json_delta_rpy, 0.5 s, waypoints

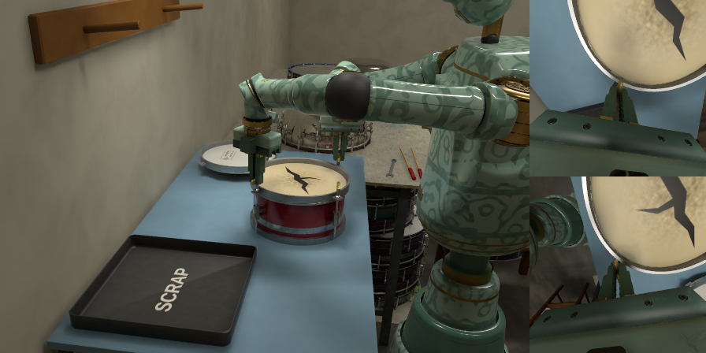R 359 -97 161, 0 -1 -100, 100 10 0, 7. L 555 100 161, 0 0 -100, -87 49 0, 7. Base. Camera 388 1234 649, 12 -91 -39, -99 -14 2

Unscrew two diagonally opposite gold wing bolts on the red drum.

{"right": {"position": {"x": 1.9, "y": 0.7, "z": 0.5}, "rotation": {"roll": 0.4, "pitch": 0.1, "yaw": 17.1}, "grip": 0.55}, "left": {"position": {"x": 0.2, "y": -2.0, "z": -0.8}, "rotation": {"roll": -0.4, "pitch": 0.3, "yaw": 17.6}, "grip": 0.55}, "base": {"forward": 0.1, "left": -0.2, "turn_left": 0.0}}
